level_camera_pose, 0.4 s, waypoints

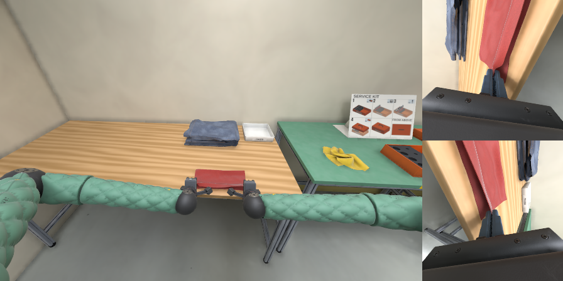R 170 625 537, 5 50 86, 2 -87 50, 2. L -86 626 553, 5 50 87, -3 87 -50, 4. Base. Head 3 33. Camera 1455, 0 55 83, 100 0 0
R542656384505550586502413550002 L479656388505550587497587450004 B500500500 E500500

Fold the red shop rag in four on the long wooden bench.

R542657384505550587502413550015 L478657388505550587497587450016
